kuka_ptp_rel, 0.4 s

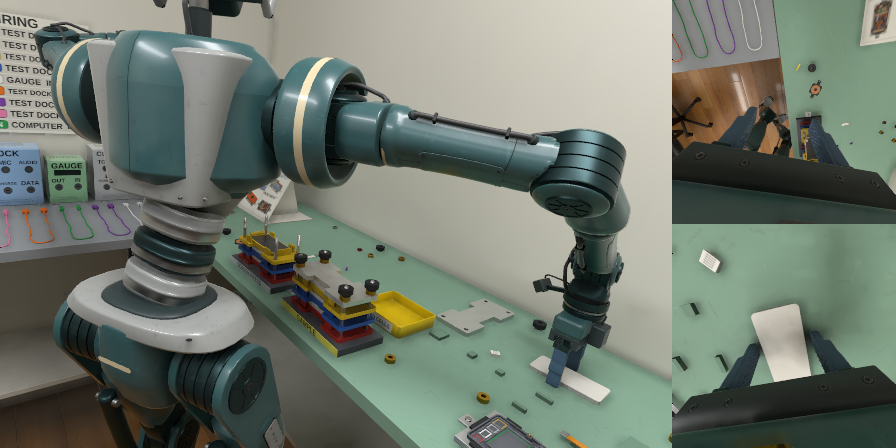R joints 94 96 -129 80 -83 55 -81, 269 -632 833, 1 0 -100, 90 -45 1, 73. L joints 122 66 -107 112 106 -97 -95, 400 308 1128, 1 1 -100, 64 -77 0, 72. Torso joints 447. Base. Camera -527 -470 1269, 89 35 -29, 39 -91 11

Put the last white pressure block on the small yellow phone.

R: PTP_REL {A1 -0.06, A2 -0.05, A3 0.00, A4 -0.04, A5 0.06, A6 -0.03, A7 -0.05}
R: GRIP(31.2)
